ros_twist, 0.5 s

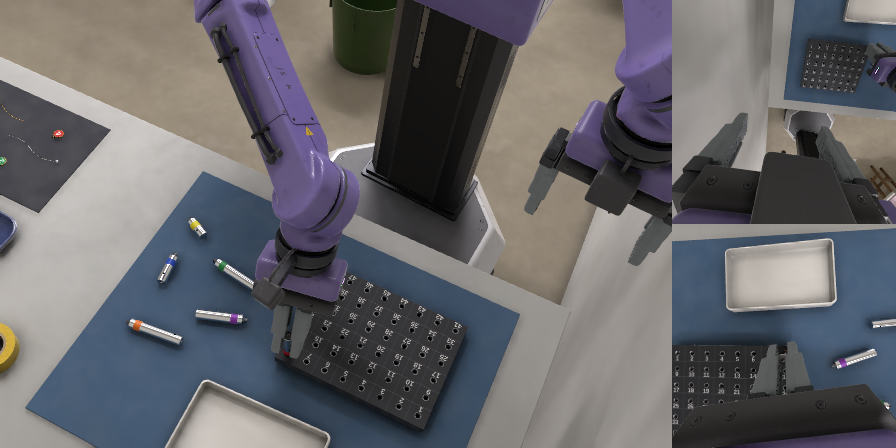R 629 103 53, 40 10 -91, 25 -97 0, 12. L 479 338 319, 0 0 -100, 0 -100 0, 94. Camera 954 304 912, -49 -23 -84, -51 86 6

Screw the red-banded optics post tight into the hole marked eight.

right_twist: {linear: {x: 0.000, y: -0.002, z: 0.000}, angular: {x: 0.01, y: -0.01, z: 0.08}}
right_gripper: {position: 0.023}
left_twist: {linear: {x: 0.000, y: 0.000, z: 0.000}, angular: {x: 0.00, y: 0.00, z: 0.00}}
left_gripper: {position: 0.094}
